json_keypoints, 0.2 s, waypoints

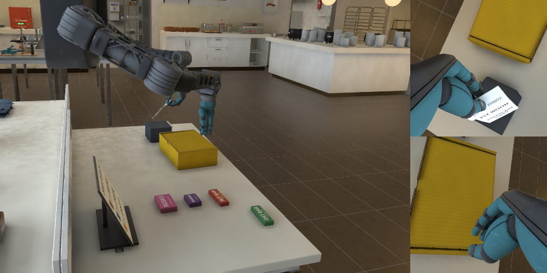R 499 -93 147, -12 -46 -88, 19 86 -48, 15, tips 15 32 124, 21 62 126, 4 61 125, -12 62 122. L 383 220 198, -65 24 -72, -67 26 69, 0, tips 15 -45 123, 22 -56 125, 4 -57 124, -13 -52 122. Base. Camera 199 -1589 636, 19 93 -32, 98 -19 4
{"right": {"points": [512.7, -37.8, 252.9, 495.4, -108.1, 155.6, 502.0, -78.3, 139.1], "thumb": [15.0, 31.9, 124.4], "index": [21.1, 62.0, 125.6], "middle": [4.3, 61.3, 125.1], "ring": [-12.4, 62.4, 121.9]}, "left": {"points": [461.1, 191.5, 284.3, 376.2, 223.0, 204.9, 389.6, 217.9, 191.0], "thumb": [15.3, -45.1, 123.3], "index": [21.6, -55.7, 124.8], "middle": [3.6, -56.8, 124.5], "ring": [-12.7, -52.3, 122.1]}, "base": [0.0, 0.0, 0.000]}

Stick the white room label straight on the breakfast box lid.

{"right": {"points": [512.7, -37.9, 252.7, 495.3, -108.2, 155.5, 502.0, -78.2, 138.9], "thumb": [14.5, 32.3, 124.4], "index": [21.0, 62.2, 125.7], "middle": [4.3, 60.8, 125.2], "ring": [-12.4, 63.1, 121.9]}, "left": {"points": [457.6, 152.3, 280.4, 383.2, 205.5, 202.1, 394.7, 197.2, 188.1], "thumb": [16.3, -56.1, 118.5], "index": [20.8, -49.3, 122.4], "middle": [3.8, -54.0, 123.5]}, "base": [-0.1, -0.1, 0.000]}
